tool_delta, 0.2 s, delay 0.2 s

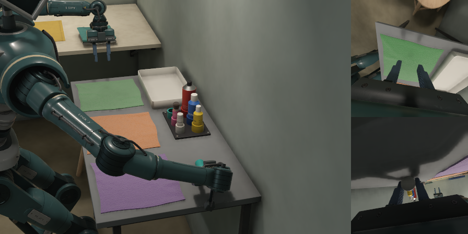R 106 928 1239, -15 53 83, -98 0 -18, 30. L -293 826 1897, 6 97 -25, 97 1 26, 42. Base. Camera 947, 1 50 86, 100 -2 0

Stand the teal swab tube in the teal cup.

R492500495500504499489 B500500500
